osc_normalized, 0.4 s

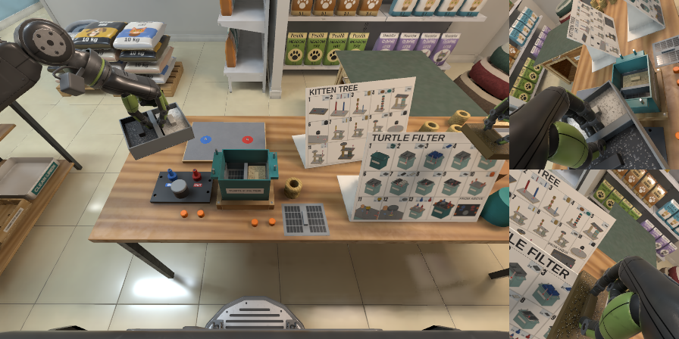R 482 -573 328, 0 0 -100, 100 0 0, 18, tips 15 24 124, 15 70 125, 6 45 62, -10 42 56, -22 42 51. L 514 246 331, -1 0 -100, -50 87 1, 7, tips 14 -35 124, 23 -57 125, 6 -57 125, -10 -43 56, -22 -42 51. Base. Head 0 52. Camera 98 2 681, 61 0 -79, 0 -100 0

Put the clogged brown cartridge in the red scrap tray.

[0.003, -0.004, -0.003, 0.000, 0.000, 0.000, 0.94, 0.000, 0.000, 0.000, 0.000, 0.000, 0.000, 0.000, 0.000, 0.000, 0.000, 0.000, 0.000, 0.000, 0.000, 0.000, 0.003, -0.004, -0.001, 0.000, 0.000, 0.000, 1.00, 0.000, 0.000, 0.000, 0.000, 0.000, 0.000, 0.000, 0.000, 0.000, 0.000, 0.000, 0.000, 0.000, 0.000, 0.000, 0.005, -0.480, 0.000, 0.000, 0.000]
